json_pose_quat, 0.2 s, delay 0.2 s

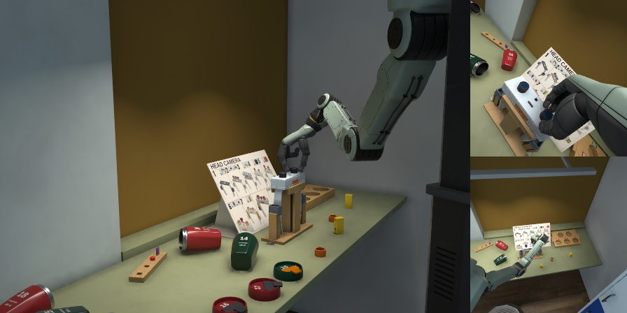R 731 -106 1022, 0 -1 -100, 64 77 0, 29, tips 19 32 149, 30 81 150, 8 80 150, -13 48 79. Base. Camera -663 826 1327, 89 -44 -16, -44 -90 -1
{"arm": {"position": [0.731, -0.106, 1.022], "rotation": [0.002, 0.342, 0.940, -0.002], "gripper": 0.029, "thumb": [0.019, 0.032, 0.149], "index": [0.030, 0.081, 0.150], "middle": [0.008, 0.080, 0.150], "ring": [-0.013, 0.048, 0.079]}, "base": [0.000, 0.000, 0.000]}

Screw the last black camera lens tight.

{"arm": {"position": [0.731, -0.106, 1.023], "rotation": [0.000, 0.108, 0.994, 0.002], "gripper": 0.020, "thumb": [0.019, 0.037, 0.149], "index": [0.030, 0.076, 0.150], "middle": [0.008, 0.076, 0.150], "ring": [-0.013, 0.049, 0.079]}}
